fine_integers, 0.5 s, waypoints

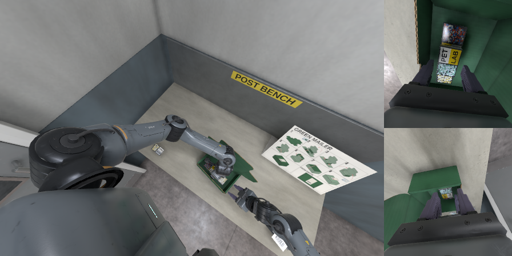R 355 -139 128, -3 50 -87, -100 -5 0, 44. L 367 -7 64, 0 -2 -100, 100 5 0, 66. Base. Camera 199 44 942, 26 30 -92, 76 -65 0
35543,-13865,12758,-19821,18804,5332,4388,36717,-681,6447,21578,22591,-212,6640,0,0,0

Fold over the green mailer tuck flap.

35527,-13794,12743,-19820,18804,5336,4388,37414,582,17709,20014,20450,-2115,6229,7,6,4
